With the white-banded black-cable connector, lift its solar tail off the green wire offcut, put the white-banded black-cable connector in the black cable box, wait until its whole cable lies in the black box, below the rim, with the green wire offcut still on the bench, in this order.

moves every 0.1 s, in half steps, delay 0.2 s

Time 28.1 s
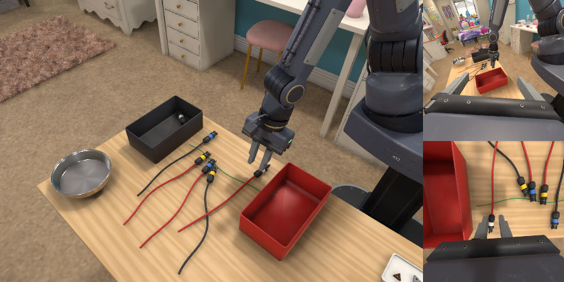C547 R530652374483598487423495564023e570524399 L586597305447530579584526547110e672534292

R413488504490468500500
R415498502488466502500
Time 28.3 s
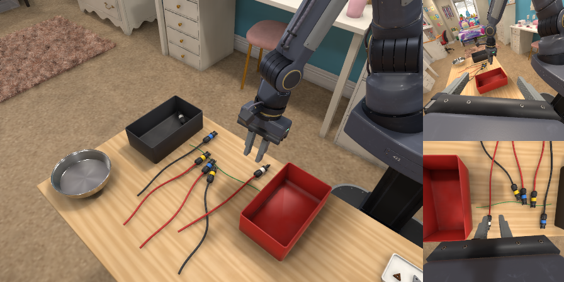C547 R525644374483598486421495561023e572521404 L586597305447530579584526547110e672534292

R423506502488468502500
R435514502490474502500
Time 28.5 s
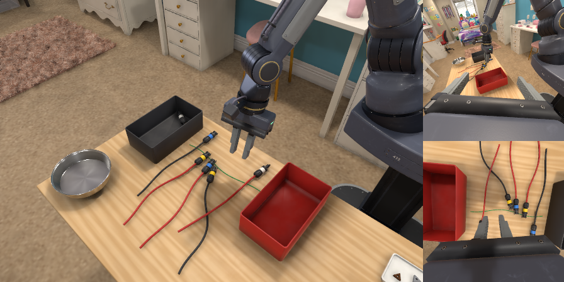C547 R516643374486597480414498551023e567524408 L586597305447530579584526547110e672534292

R462520501494484501500
R484520501496492501500
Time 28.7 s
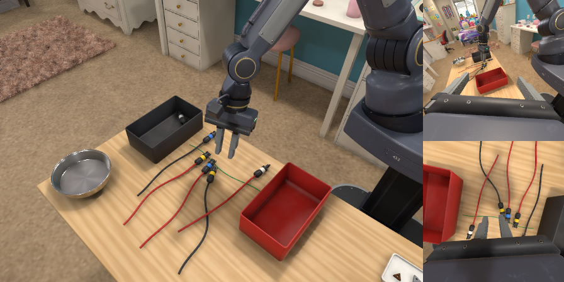C547 R508643374488596475409499540023e561528411 L585597305447530579584526547110e672534292

R496512501
hold
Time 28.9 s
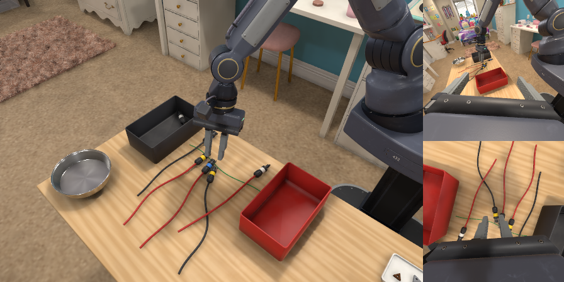C547 R503646374490595472406500534023e557531412 L585597305447531579584526547110e672534292

hold
hold
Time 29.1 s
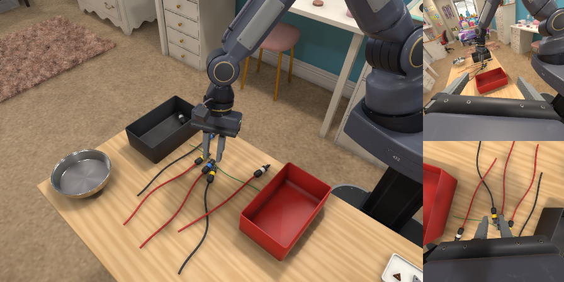C547 R502647375490595471406500533023e555533413 L585597305447531579584526547110e672534292

hold
R501510494500498500500
R500524488500496500500
R496540480500496500500
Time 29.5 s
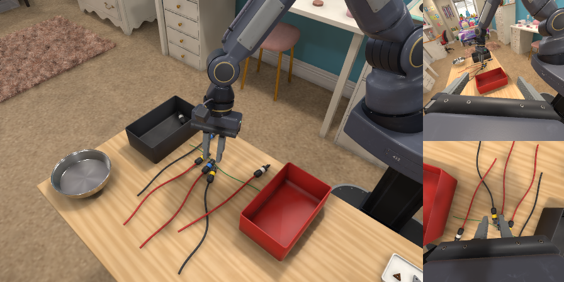C547 R502647374490595471406500533023e555533413 L585597305447530579584526547110e672534292

R494546479500496502500
R497546482
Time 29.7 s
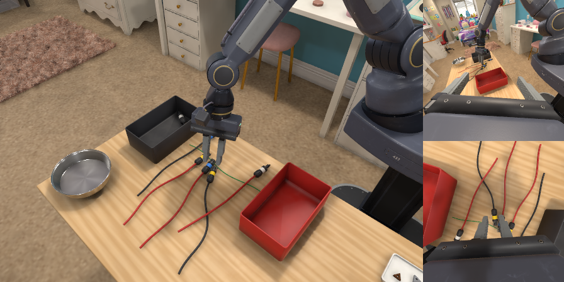C547 R502650373490595471405500532023e554534412 L586597305447530579584526547110e672534292

R500538488500498500500
R499528494
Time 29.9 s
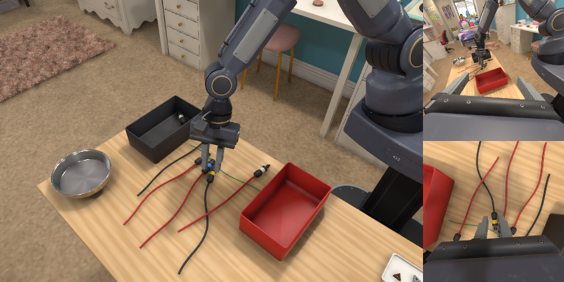C547 R501655371491595471405500530023e551538410 L585597305447531579584526547110e672534292

R500522498
R502518500
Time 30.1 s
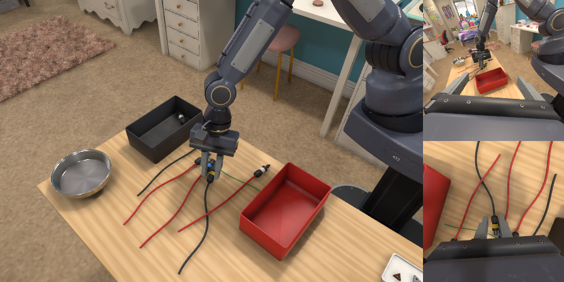C547 R501659369491595471405500530023e548541408 L585597305447531579584526547110e672534292

R502512500
R502506502
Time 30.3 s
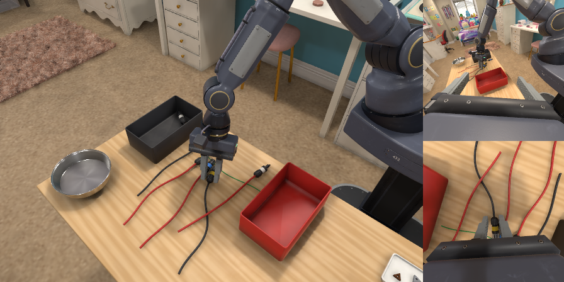C547 R500662369491595471404500530023e547543408 L585597305447531579584526547110e672534292

hold
hold
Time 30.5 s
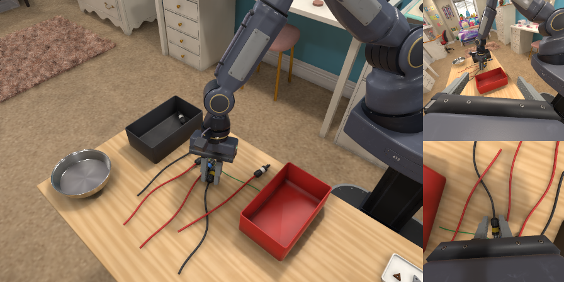C547 R500664369491595471405500530023e546544407 L585597305447530579584526547110e672534292

R502498500500500500497
hold
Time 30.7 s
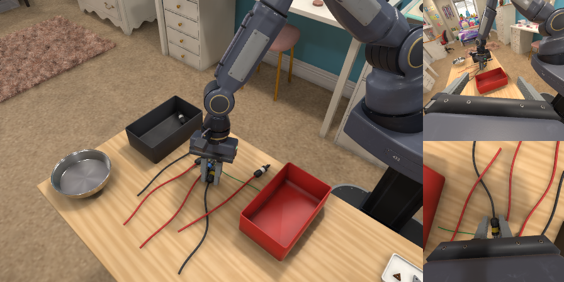C547 R500664369491595471405500530023e546544408 L585597305447530579584526547110e672534292

hold
R502498500500500500497
hold
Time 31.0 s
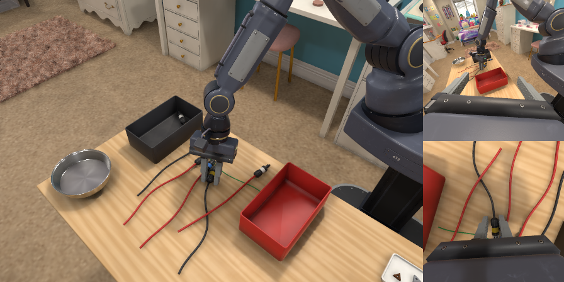C547 R500664369491595471405500530020e546544407 L585597305447530579584526547110e672534292

R502498502500500500497
hold
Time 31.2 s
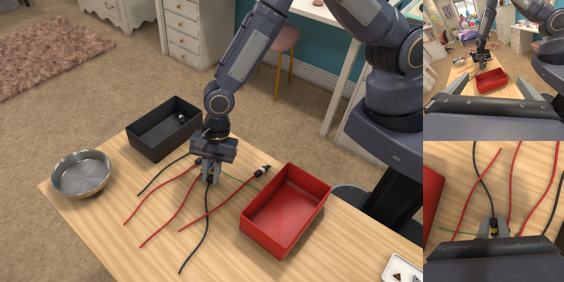C547 R500664369491595471405500530017e546544407 L585597305447530579584526547110e672534292

hold
hold
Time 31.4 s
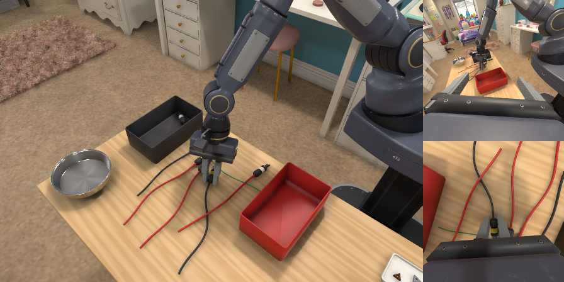C547 R500664369491595471405500530017e546544407 L585597305447530579584526547110e672534292

hold
R507496497500506502495
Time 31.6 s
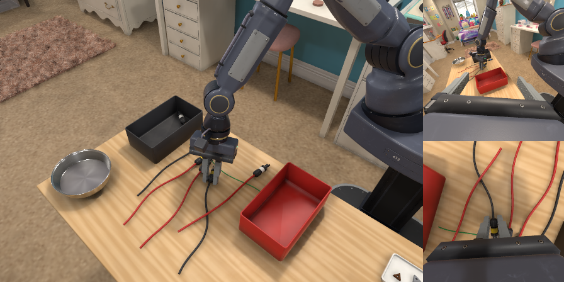C547 R501664369491595471405500530017e546544407 L585597305447530579584526547110e672534292

R513496493500512502500
R522496490500518502500
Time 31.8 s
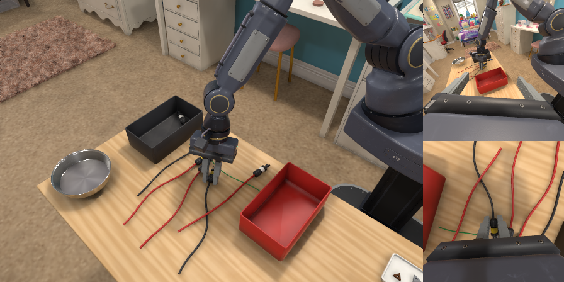C547 R501664369491595471405500530017e546544407 L585597305447530579584526547110e672534292

R528496489500524500500
R532496488500526500500
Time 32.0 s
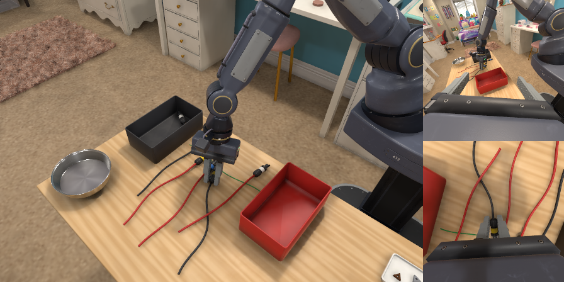C547 R502664368489595471406500534016e547543406 L585597305447530579584526547110e672534292

R532496488498526500500
R531498490500524500500
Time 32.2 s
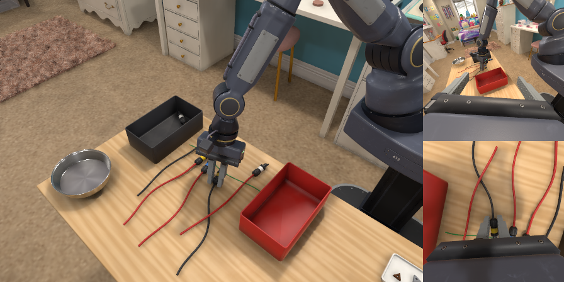C547 R504664367487595472409499541016e548541404 L585597305447530579584526547110e672534292

R529500491500522500500
R523500492500514500500
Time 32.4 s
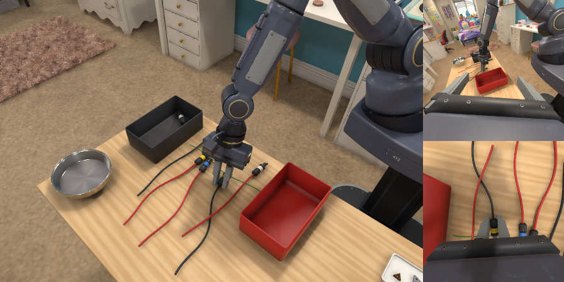C547 R508663366484595473413500550016e550539402 L585597305447530579584526547110e672534292

R517500495500510500500
R511500496500506500500
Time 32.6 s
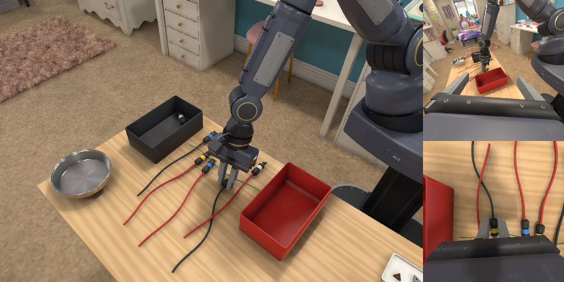C547 R511663365482595475418500557016e552538399 L586597305447530579584526547110e672534292

R509502496500504500500
R508500499500502500500
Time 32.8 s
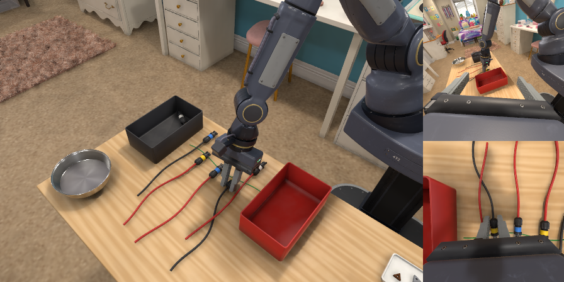C547 R512664364481595475420500560016e553538397 L585597305447530579584526547110e672534292

hold
hold
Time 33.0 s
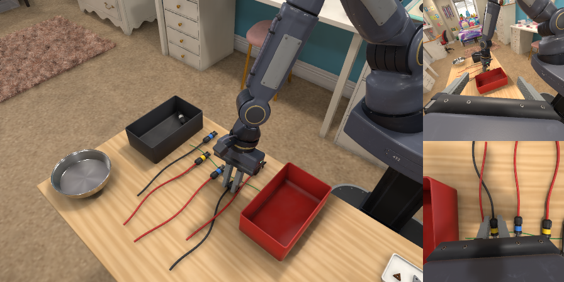C547 R513664364481595476421500561016e553538397 L586597305447530579584526547110e672534292

hold
R500498500
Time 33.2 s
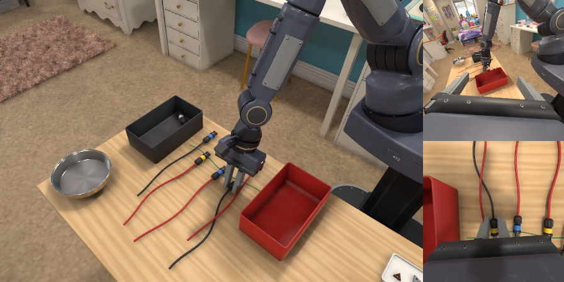C547 R514664363481595476421500561016e554537396 L586597305447530579584526547110e672534292

hold
hold
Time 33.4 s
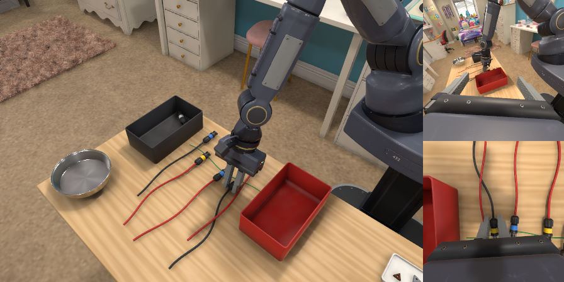C547 R514664364481595476421500561016e554537396 L586597305447530579584526547110e672534292

hold
hold
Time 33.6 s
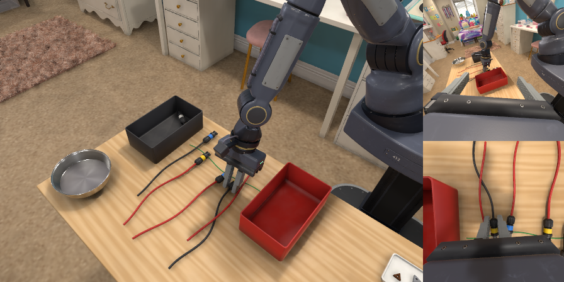C547 R513664363481595476421500561016e554537396 L586597305447530579584526547110e672534292

hold
hold
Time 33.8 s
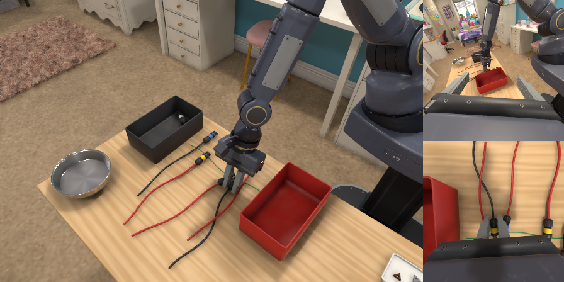C547 R513664363481595476421500561016e554537396 L586597305447530579584526547110e672534292

hold
hold
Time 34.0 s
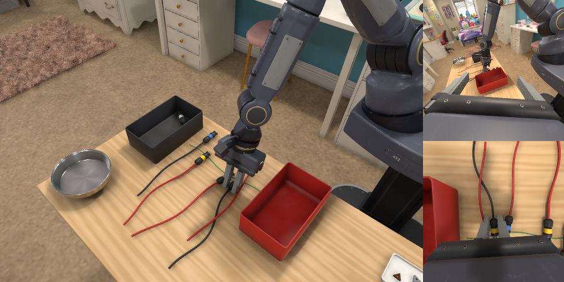C547 R513664363481595476421500561016e554537396 L586597305447530579584526547110e672534292

hold
hold
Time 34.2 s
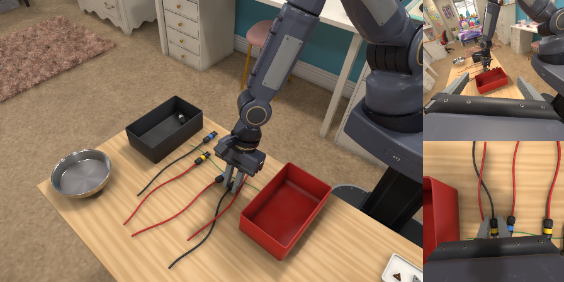C547 R513664363481595476421500561016e554537396 L586597305447530579584526547110e672534292

hold
hold
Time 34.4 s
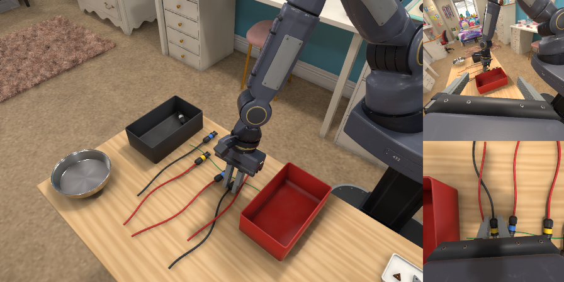C547 R513664363481595476421500561016e554537396 L586597305447530579584526547110e672534292

hold
hold
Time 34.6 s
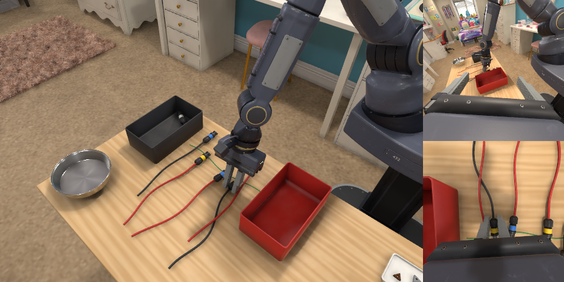C547 R513664363481595476421500561016e554537396 L586597305447530579584526547110e672534292

hold
hold
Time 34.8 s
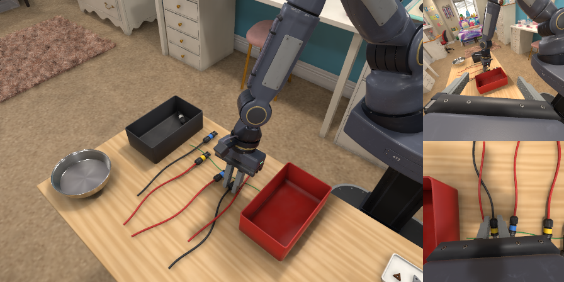C547 R513664363481595476421500561016e554537396 L586597305447530579584526547110e672534292

hold
hold
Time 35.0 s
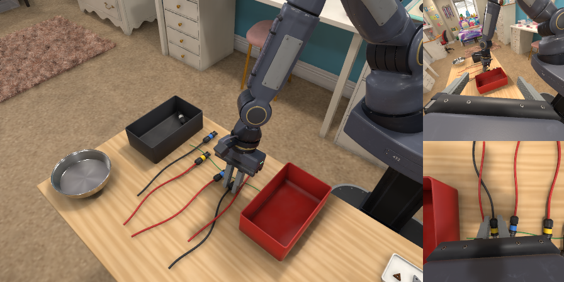C547 R513664363481595476421500561016e554537396 L586597305447530579584526547110e672534292

hold
hold
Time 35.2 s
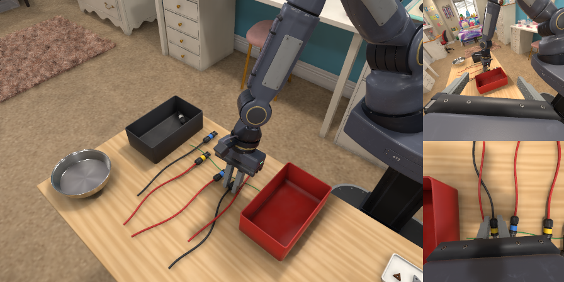C547 R513664363481595476421500561016e554537396 L586597305447530579584526547110e672534292

hold
hold
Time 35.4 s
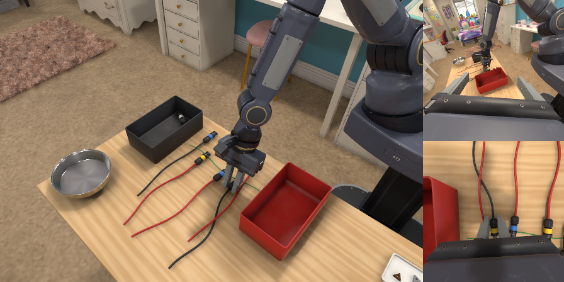C547 R513664363481595476421500561016e554537396 L586597305447530579584526547110e672534292

hold
hold
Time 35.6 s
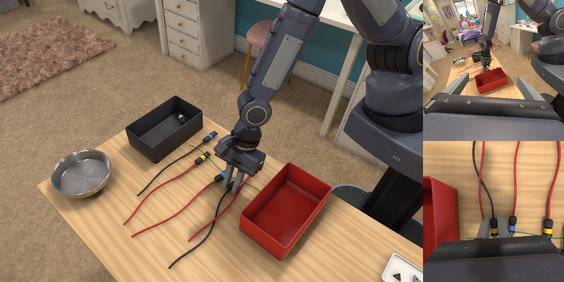C547 R513664363481595476421500561016e554537396 L586597305447530579584526547110e672534292

hold
hold
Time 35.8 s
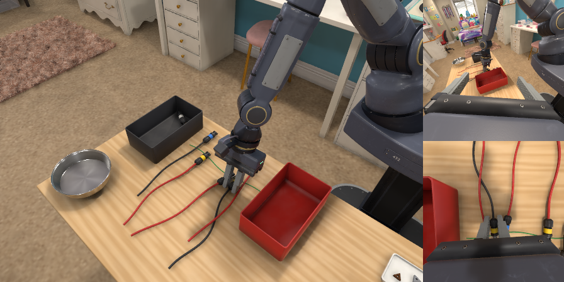C547 R513664363481595476421500561016e554537396 L586597305447530579584526547110e672534292

R502498502500500500515
R502498502500500500506
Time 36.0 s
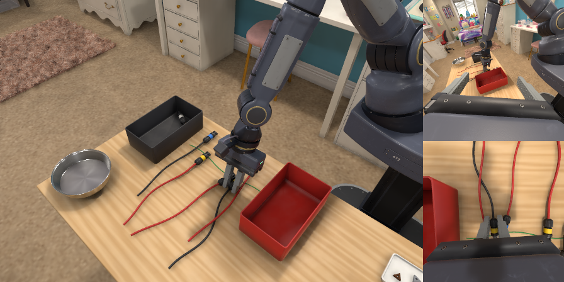C547 R513664363481595476421500561016e554537396 L586597305447530579584526547110e672534292

hold
hold
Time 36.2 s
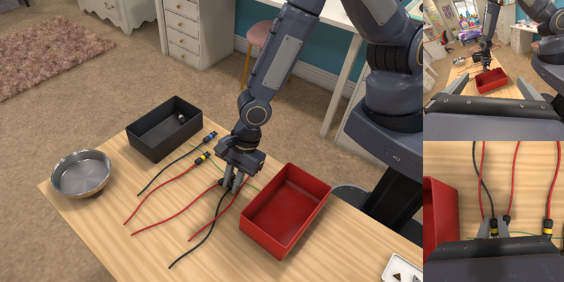C547 R513664363481595476421500561016e554537396 L585597305447530579584526547110e672534292

R500492500500500500495
R502478500
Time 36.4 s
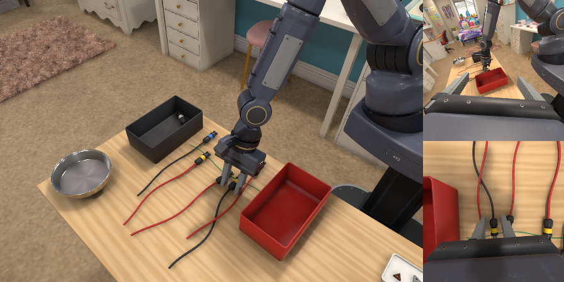C547 R513664363481595476421500561031e554537396 L586597305447530579584526547110e672534292

R502462502
R505452503
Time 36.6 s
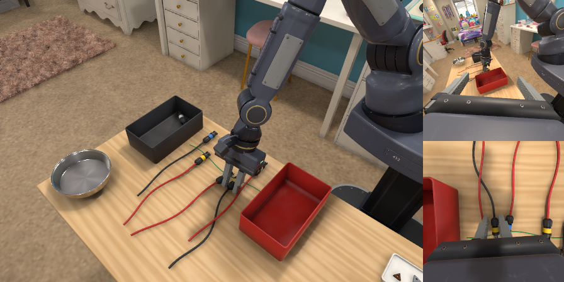C547 R513663363481595476421500561022e554537396 L585597305447530579584526547110e672534292

R505440507500500500540
R508420511500502502540
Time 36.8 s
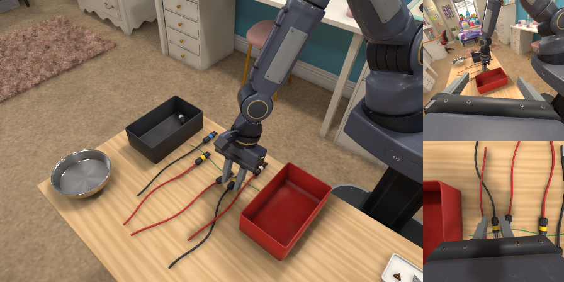C547 R513659364481595476421500561026e556535396 L586597305447530579584526547110e672534292

R514410520498502502529e564446535
R518406533496504503500e566448557
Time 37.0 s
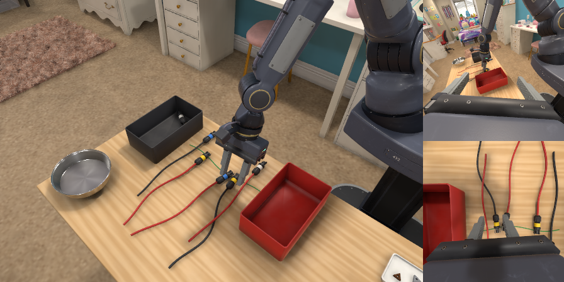C547 R514652364481595476421500561047e561531397 L585597305447530579584526547110e672534292

R521404547496506503500
R522406551496506503500
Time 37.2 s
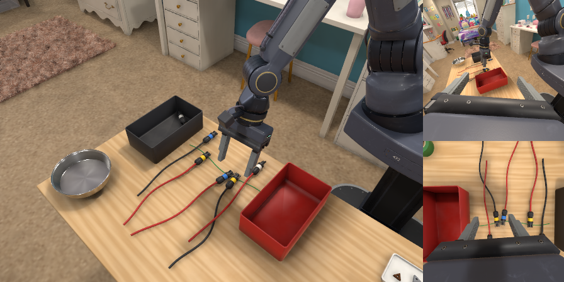C547 R516642367479595475422499562067e567525401 L586597305447530579584526547110e672534292

R520412551494506503500
R519422547494506503500
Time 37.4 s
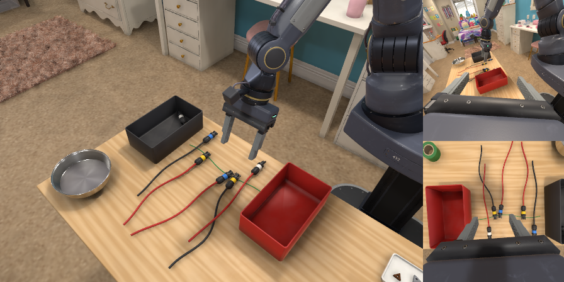C547 R518632372478594474423499564069e575519408 L586597305447530579584526547110e672534292

R515440538
R510462522500502502500
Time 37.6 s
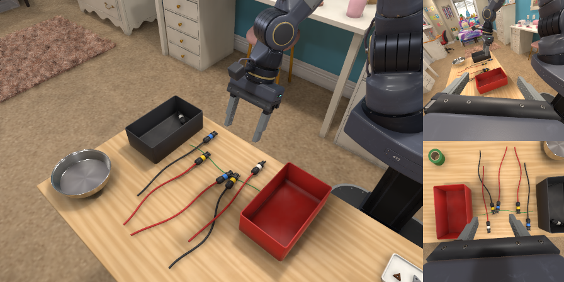C547 R519623377476593473425500566069e583516417 L586597305447530579584526547110e672534292

R504480511
R503492504
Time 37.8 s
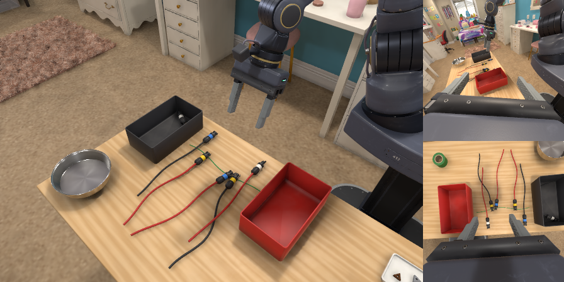C547 R521618380475593472425500567069e588514426 L586597305447530579584526547110e672534292

hold
R502498502498500500500
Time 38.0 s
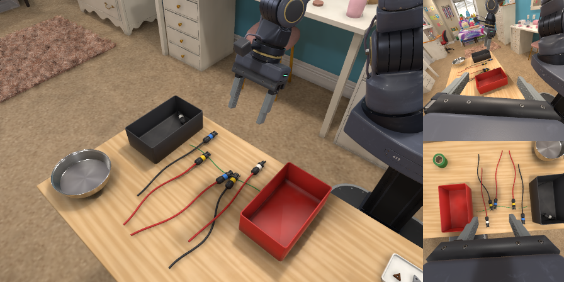C547 R521616381475593473426499567069e589514429 L586597305447530579584526547110e672534292

R502498502
hold
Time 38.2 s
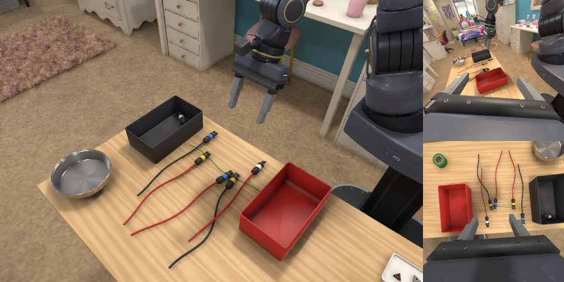C547 R521616381475593473426499567069e590514429 L585597305447530579584526547110e672534292

hold
hold
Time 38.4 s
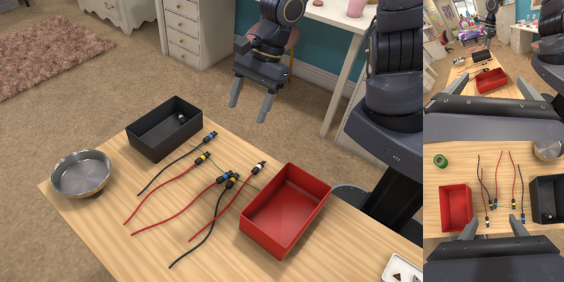C547 R521616381475593472426500567069e590514430 L586597305447530579584526547110e672534292

hold
hold
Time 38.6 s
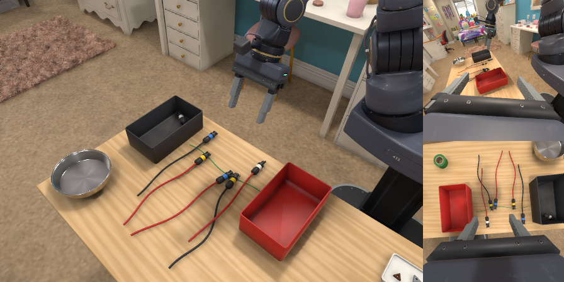C547 R521616381475593472426500567069e590514430 L586597305447530579584526547110e672534292

hold
hold
